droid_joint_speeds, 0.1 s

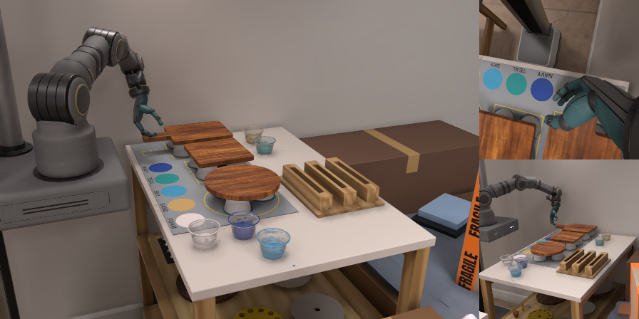R joints -60 69 11 48 -27 85 -72, 332 386 110, 58 -63 -52, -57 14 -81, 28, tips 13 19 104, 20 60 105, 5 60 105. Torso joints 590. Base. Camera 53 -1080 616, 33 86 -38, 94 -35 0

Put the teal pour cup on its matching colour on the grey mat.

[0.66, -0.05, 0.19, -0.01, 0.59, -0.05, 0.28, 0.65, 0.000, 0.000, 0.000, 0.000, 0.000, 0.000, 0.000, 0.000, 0.000, 0.000, 0.000, 0.000, 0.00]
